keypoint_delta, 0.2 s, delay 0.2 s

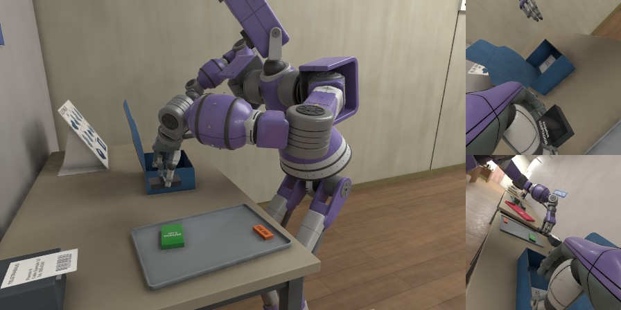R -173 258 1290, -2 94 -34, -5 -35 -94, 34, tips 15 22 124, 23 71 125, 6 71 125, -10 40 66. L -187 301 790, -19 98 -6, 35 1 -94, 48, tips 15 -14 125, 24 -78 125, 7 -78 125, -10 -42 56. Base. Camera 1230, 0 29 96, 100 1 0

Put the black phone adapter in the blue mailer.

R500500500500501504500498495t500500500i500500500m500499500r500500500 L482490599492500517506499492t500488498i500506500m500506499r500501500 B500500500
